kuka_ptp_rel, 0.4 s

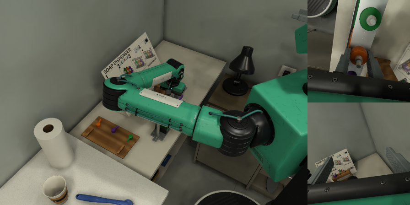R joints 58 110 -55 134 -25 0 -42, 499 -387 531, 89 46 -7, 43 -87 -22, 110. L joints 90 45 -109 108 -97 72 -165, 543 207 160, 1 0 -100, 76 65 0, 33. Torso joints 795. Base. Camera -261 656 1136, 62 -27 -74, -39 -92 1

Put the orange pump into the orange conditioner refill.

R: PTP_REL {A1 0.25, A2 0.05, A3 -0.23, A4 0.06, A5 -0.01, A6 0.03, A7 -0.02}
L: PTP_REL {A1 -0.02, A2 -0.03, A3 0.18, A4 0.13, A5 0.07, A6 0.21, A7 2.16}
L: GRIP(42.9)
